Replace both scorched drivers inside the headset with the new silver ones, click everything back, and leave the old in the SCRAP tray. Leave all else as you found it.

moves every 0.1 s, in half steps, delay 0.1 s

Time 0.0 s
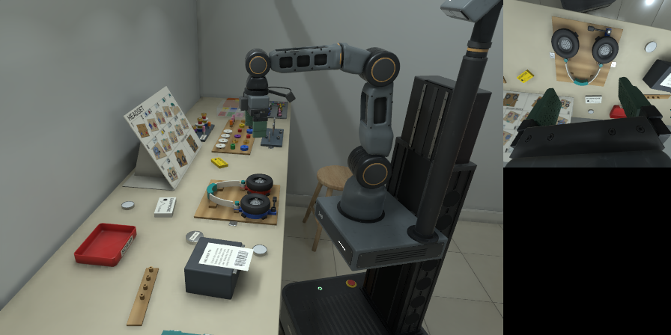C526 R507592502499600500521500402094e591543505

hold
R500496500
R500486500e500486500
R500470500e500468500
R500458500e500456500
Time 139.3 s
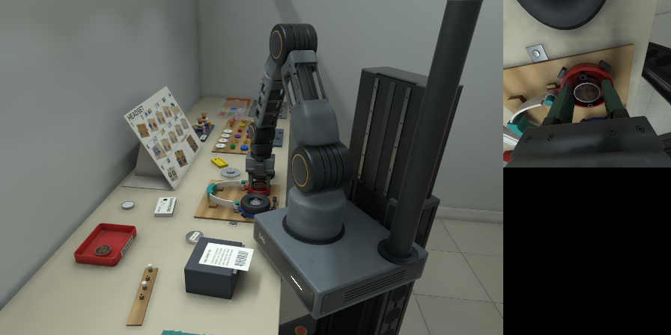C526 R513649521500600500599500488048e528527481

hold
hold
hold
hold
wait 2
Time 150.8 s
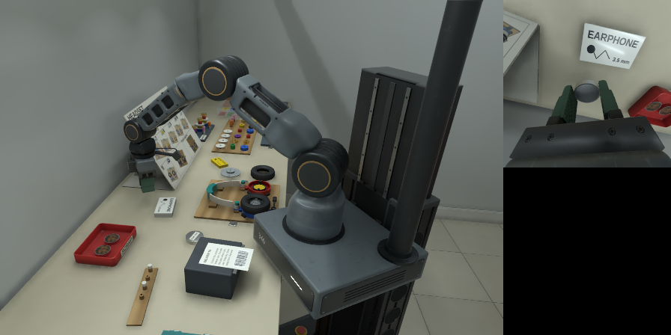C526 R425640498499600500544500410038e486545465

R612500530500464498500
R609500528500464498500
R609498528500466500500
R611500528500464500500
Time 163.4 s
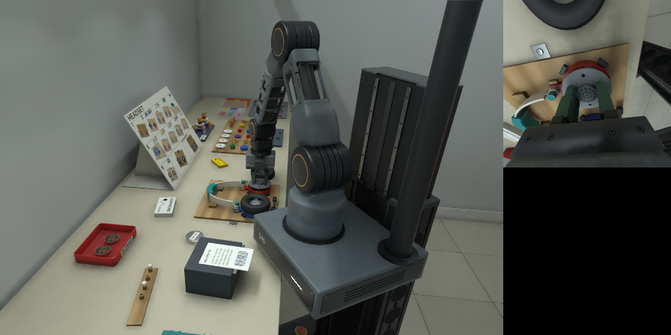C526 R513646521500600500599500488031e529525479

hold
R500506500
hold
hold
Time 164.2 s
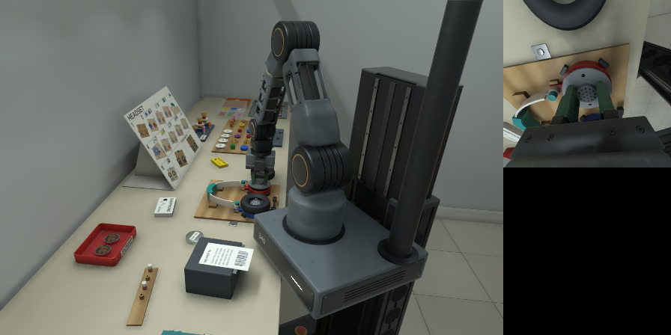C526 R513646521500600500599500488031e529525479

R498500500
hold
R498502500
R500504500
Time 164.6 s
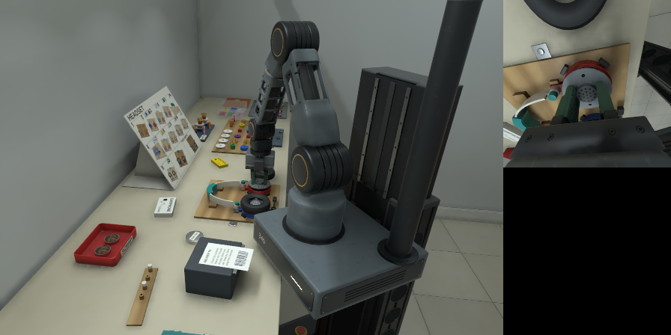C526 R513646521500600500599500488031e528525479

R500504500
hold
hold
R500502500
R500502500500500500511
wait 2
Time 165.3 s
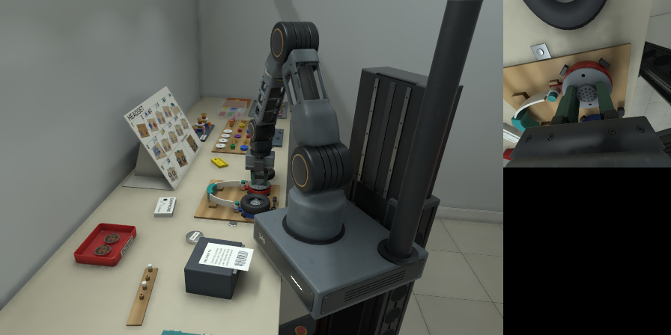C526 R513647521500600500599500488031e528526479

R500502500
hold
hold
R497482496
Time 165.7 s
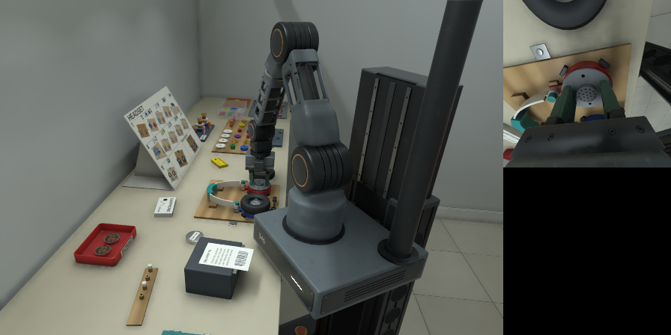C526 R513647521500600500599500488042e528526479

R492464489500496500476
R478458463500490500500
R462466437500484500500
R449480417500482500500
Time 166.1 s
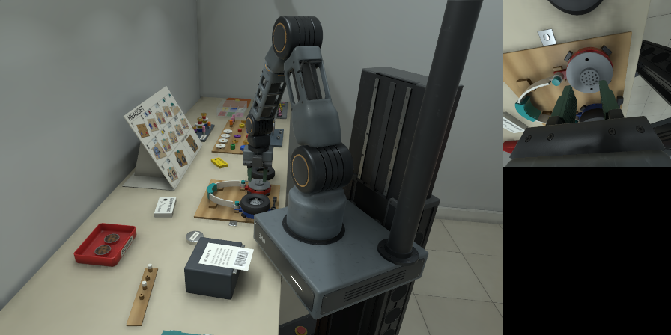C526 R509641516500600500600500493035e529522474

R446492409498482500500
R443498405498480500500
R443500403500480500500
R443500405500480500500
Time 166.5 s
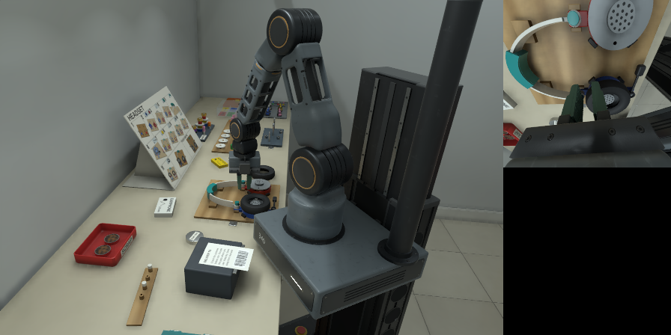C526 R498639497500600500600500507018e526518462

R443500405498480500500
R441502404498480502500
R441502404498480502500
R443500405498480500500
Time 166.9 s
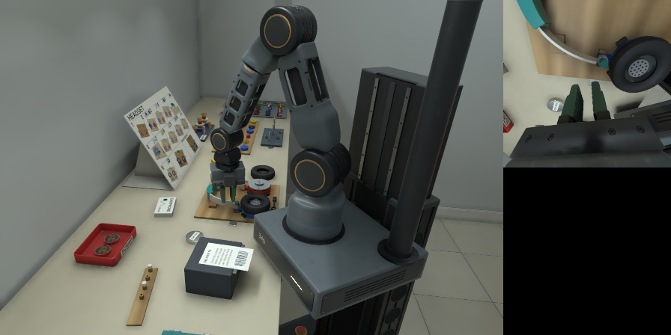C526 R486639477500600501598500521018e522516454

R441500406500480500500
R441500406500480500500
R441500406498480500500
R441500406498480500500
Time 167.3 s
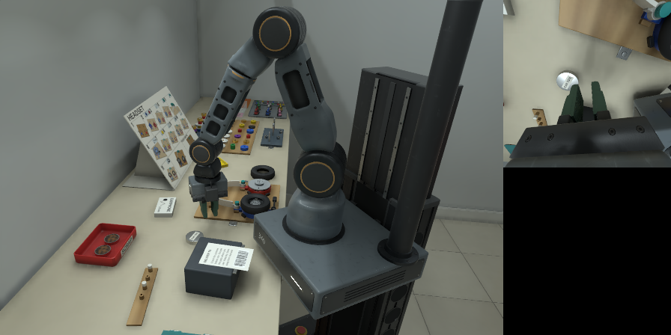C526 R474639457500600501594499535018e517517446

R441502406498480500500
R441502404498480500500
R439502404498480502500
R441502406498480502500
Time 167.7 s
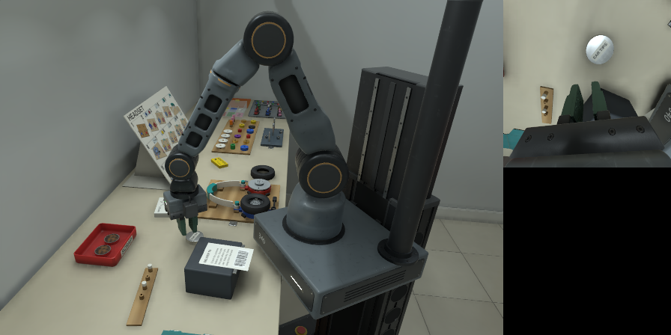C526 R462639438500600501588499548018e510519438

R441502404498480500500
R439504404500480500500
R442510408500482500500
R449524417498482500500
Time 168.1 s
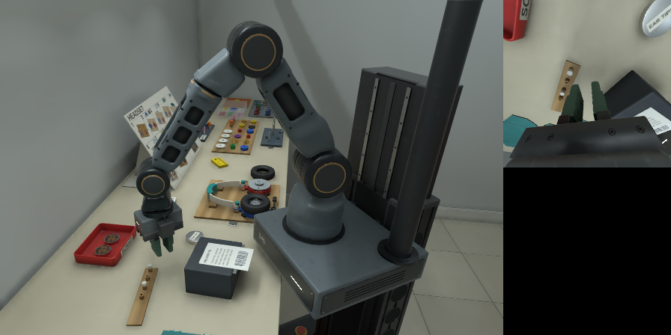C526 R449639418500600501580499560018e503523429

R457536432498484500500
R474540459498488500500
R487536482500492500500
R495522497
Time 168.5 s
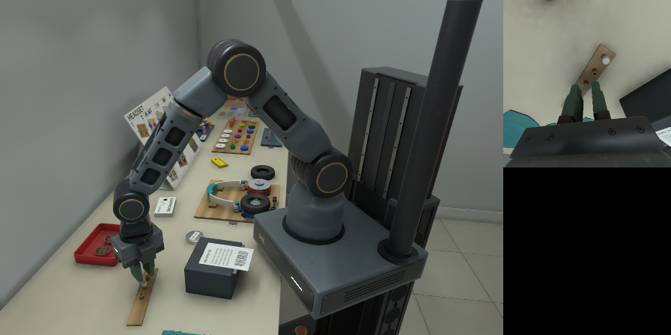C526 R442646406500600500573499568018e495531422

hold
R500502500
hold
R500502500
R500508500
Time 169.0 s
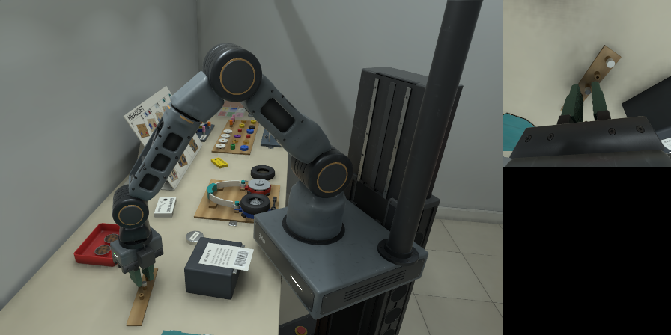C526 R442648405500600500572499569018e493533421

R500514500
R498516500
R500512500
hold
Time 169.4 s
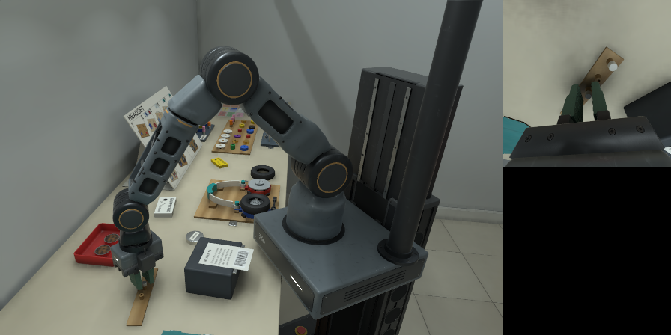C526 R442651405500600500572500569018e491534420

R500502500
R500500500500500500482
hold
hold
hold
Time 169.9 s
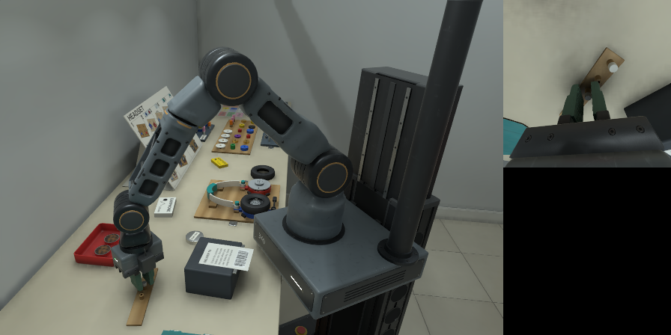C526 R442651405500600500572499569012e491535420

hold
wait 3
R500492500
R500480502
R503462504500502500500
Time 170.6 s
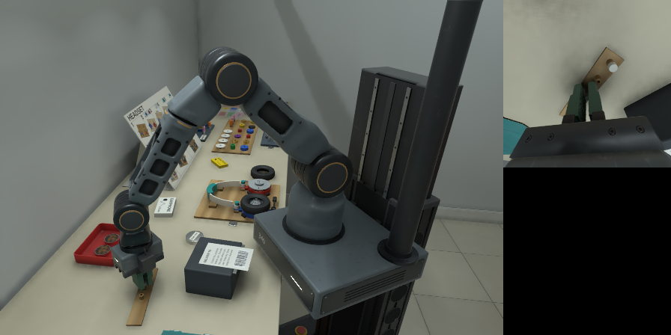C526 R442651405500600500572500569009e491534420

R506450511500506500500
R522448539500510500500
R539456571500516500500
R552474589500518500500
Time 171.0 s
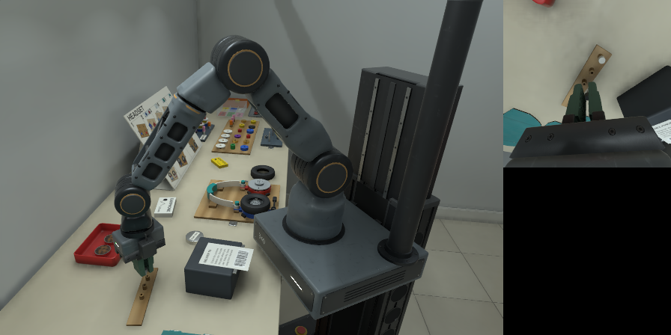C526 R444642409500600500575500566009e497528424

R555490597500520500500
R558498601500520500500
R558500603500520500500
R560500600502520500500
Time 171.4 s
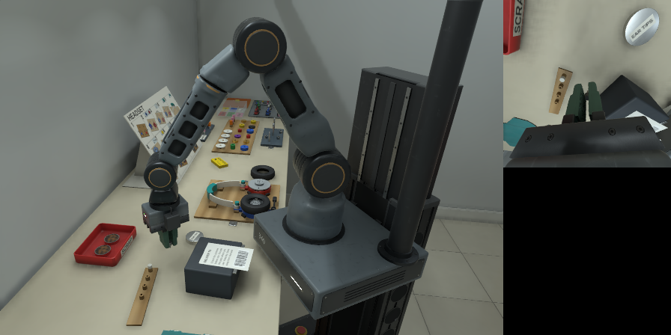C526 R455638429500600500584501555009e506521433

R557500599502520500500
R558500601502520500500
R558500601500518498500
R558500603500518498500
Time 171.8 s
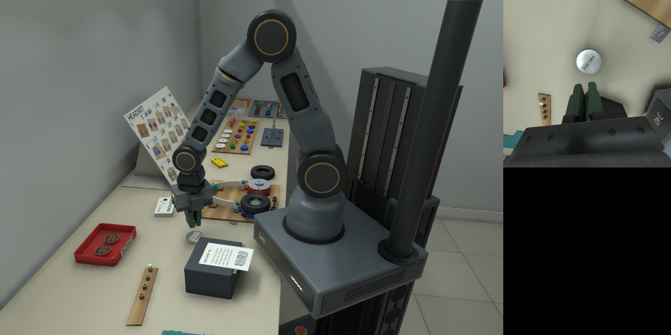C526 R467638450499600500591501542009e513518442

R558500603502520500500
R558502603502520500500
R558502601502520500500
R558500603502520500500
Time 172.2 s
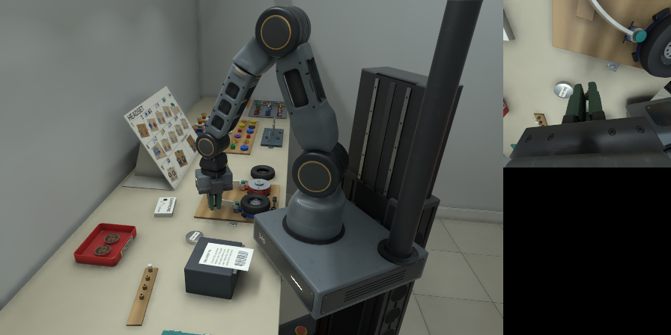C526 R480638471499600499596501529009e519516450

R558500603502520500500
R558500603502520498500
R558502603502520498500
R556500603500518500500
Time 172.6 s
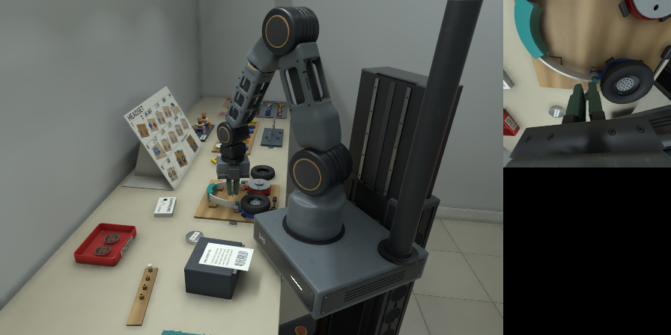C526 R492638492499600500599501514009e524517459

R558500604500520500500
R558502604502520498500
R556504601502520498500
R553510595502518500500
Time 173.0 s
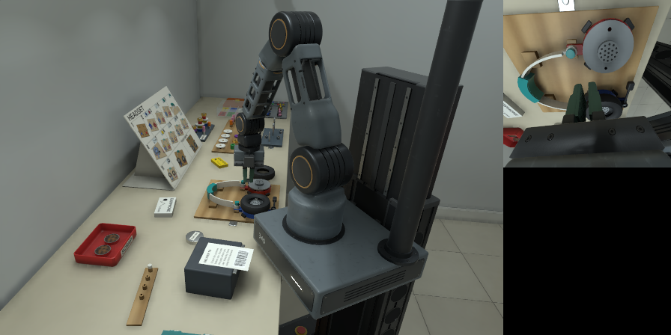C526 R504638513500600499600500500009e527520469

R545516582502516500500
R528526554500510500500
R514532526500506498500
R503522510
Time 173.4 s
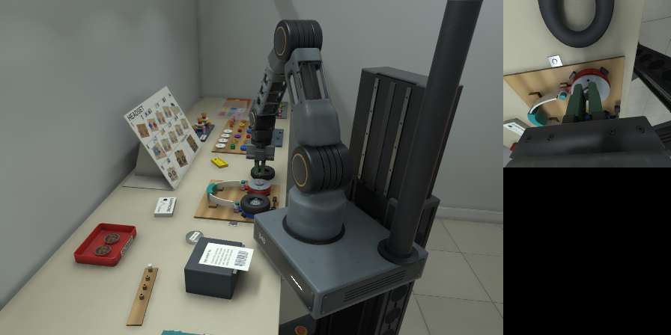C526 R513641529499600500599501489009e530525479

R500508502502500500500
hold
R500500500
hold
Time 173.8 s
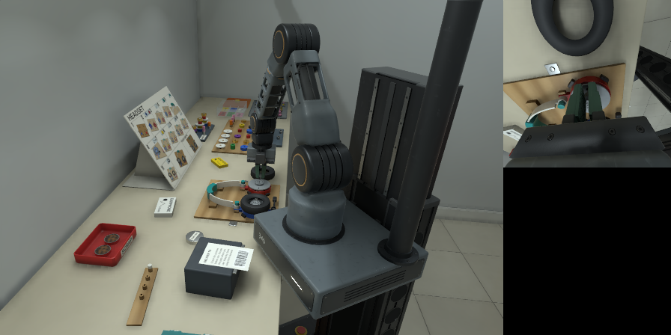C526 R514644530500600500599500488009e530527482

R500504500
R500508500
R498510500
R498508500
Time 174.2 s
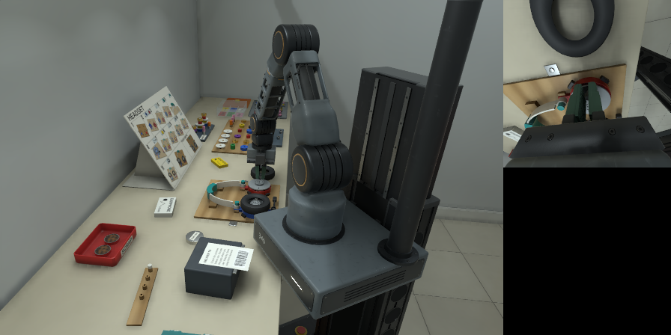C526 R514645530500600500599500488009e529527482

R500508500
R500508500
R500506500
hold
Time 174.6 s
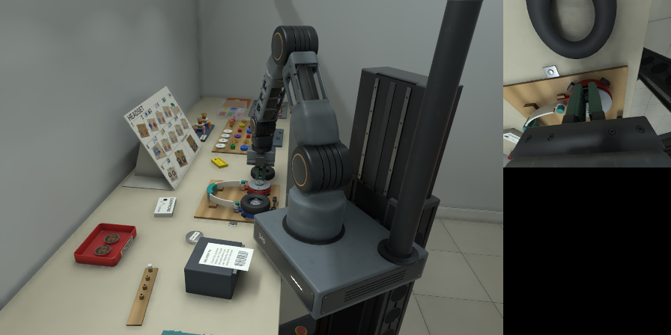C526 R514647530500600500599500488009e529528483

hold
R500502500
R500504500
R500506500
R500508500
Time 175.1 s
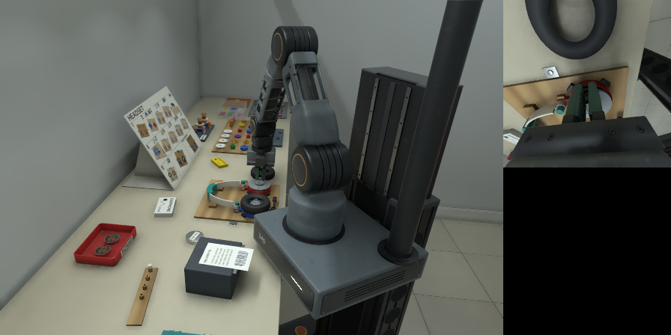C526 R514647530500600500599500488009e529528484

R500512500
R500514500
hold
hold
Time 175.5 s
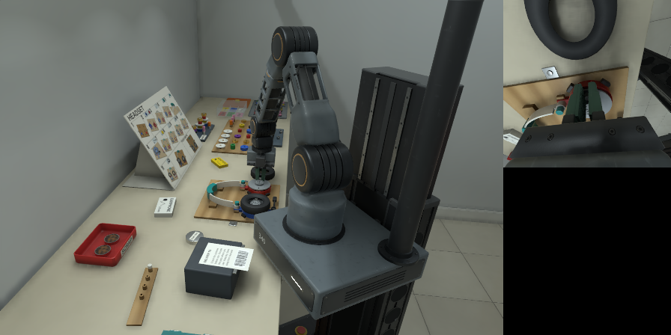C526 R514647530500600500599500488009e529529484

R500508500
R500502500
R500500500
R500498500
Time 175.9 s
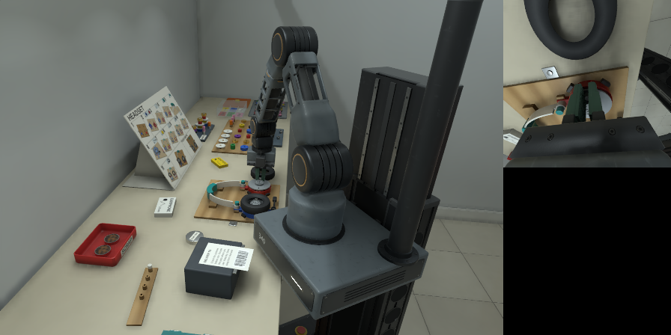C526 R514647530500600500599500488009e529529484

hold
hold
hold
R500500500500500500510
R500500500500500500509
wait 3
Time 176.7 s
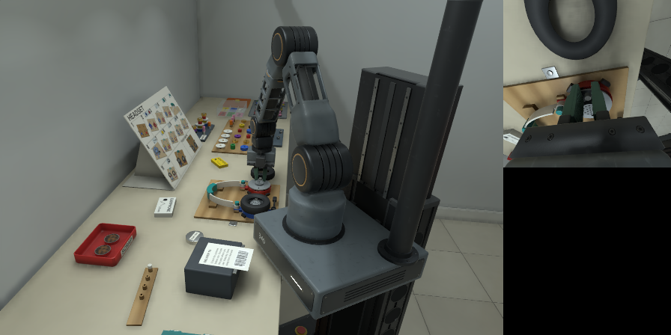C526 R514647530500600500599500488019e529529484

hold
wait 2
R497482496500498500500
R493464491500496500500
R479458465500490500500
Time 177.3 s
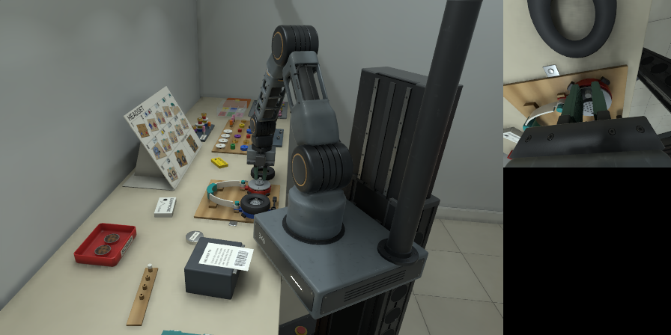C526 R513645530500600500599500489018e529528483

R462466439500486500500
R449480419500482500500
R446492411500482500500
R446498409498480500500
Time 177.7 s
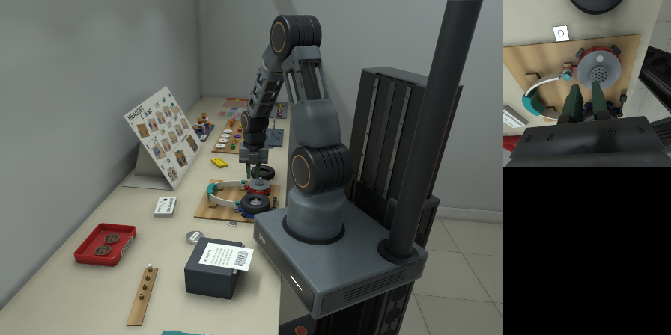C526 R505639516500600501600500500018e528522472

R444498409498480500500
R444500407498480500500
R443500405500480500500
R444502407500480500500
